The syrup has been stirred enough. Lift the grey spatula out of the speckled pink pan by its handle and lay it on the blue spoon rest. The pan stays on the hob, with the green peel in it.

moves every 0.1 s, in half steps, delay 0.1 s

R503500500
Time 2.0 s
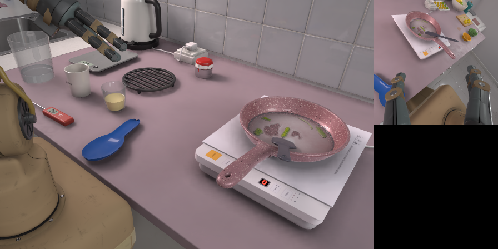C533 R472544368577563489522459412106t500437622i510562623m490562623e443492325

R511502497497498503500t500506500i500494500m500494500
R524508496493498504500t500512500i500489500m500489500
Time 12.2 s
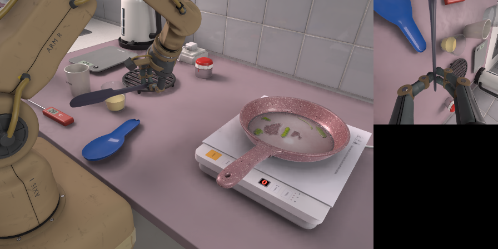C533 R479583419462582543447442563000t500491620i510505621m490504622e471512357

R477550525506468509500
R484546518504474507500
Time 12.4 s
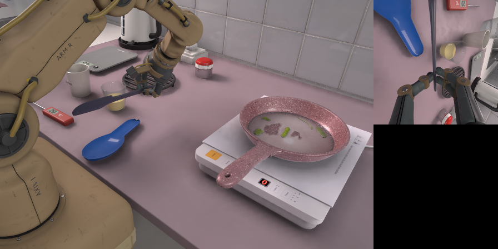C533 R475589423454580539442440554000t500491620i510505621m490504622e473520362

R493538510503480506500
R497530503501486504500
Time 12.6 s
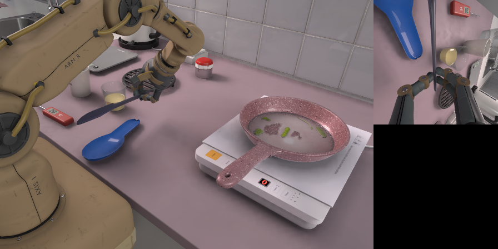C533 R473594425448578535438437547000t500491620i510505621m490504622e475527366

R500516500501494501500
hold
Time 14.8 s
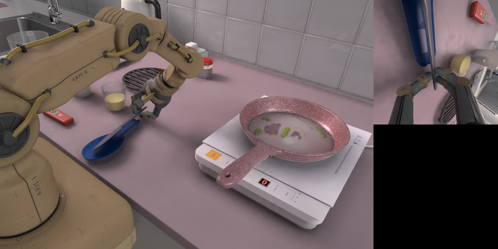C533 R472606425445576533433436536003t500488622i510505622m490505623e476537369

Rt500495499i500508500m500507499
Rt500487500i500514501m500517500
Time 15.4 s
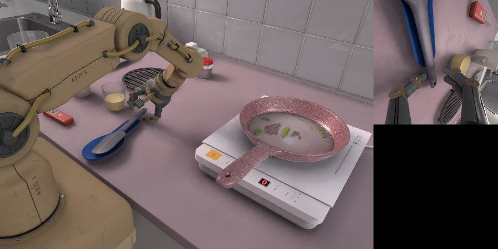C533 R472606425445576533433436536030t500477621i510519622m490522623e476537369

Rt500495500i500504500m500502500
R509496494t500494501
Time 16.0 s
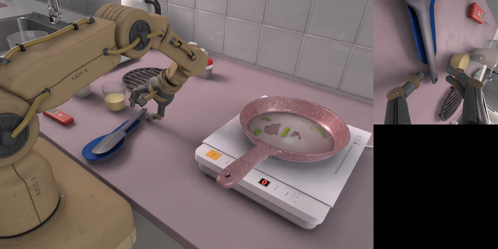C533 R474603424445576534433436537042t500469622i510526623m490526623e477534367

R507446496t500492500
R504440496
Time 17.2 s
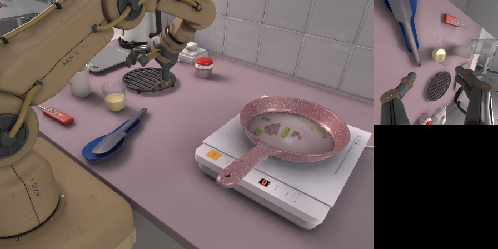C533 R476579423445577534433436537070t500457622i510541623m490542623e475523363

hold
hold
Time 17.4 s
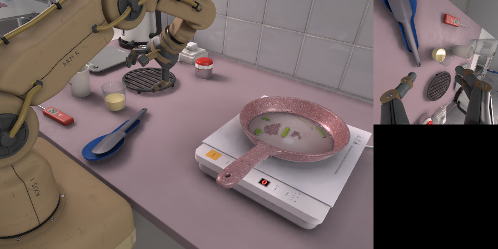C533 R476579423445577534433436537070t500457622i510541623m490542623e475523363

hold
hold
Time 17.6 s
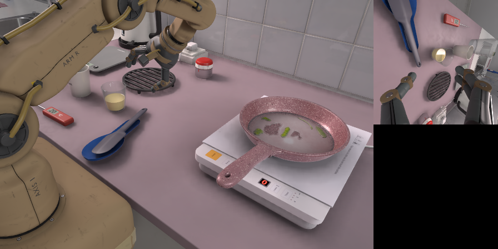C533 R476579423445577534433436537070t500457622i510541623m490542623e475523363

hold
hold
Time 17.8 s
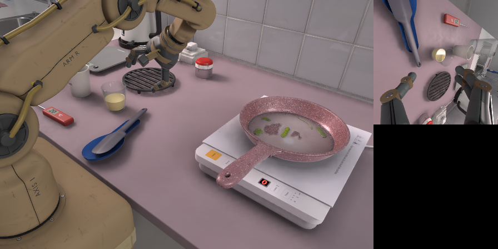C533 R476579423445577534433436537070t500457622i510541623m490542623e475523363

hold
hold
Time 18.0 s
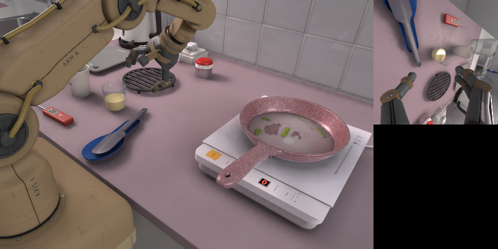C533 R476579423445577534433436537070t500457622i510541623m490542623e475523363

hold
hold
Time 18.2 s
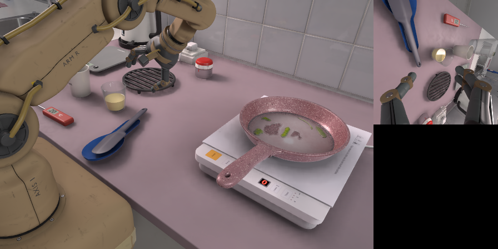C533 R476579423445577534433436537070t500457622i510541623m490542623e475523363

hold
hold
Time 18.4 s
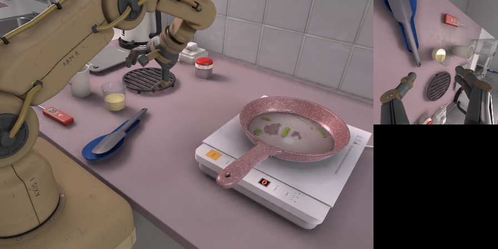C533 R476579423445577534433436537070t500457622i510541623m490542623e475523363

done
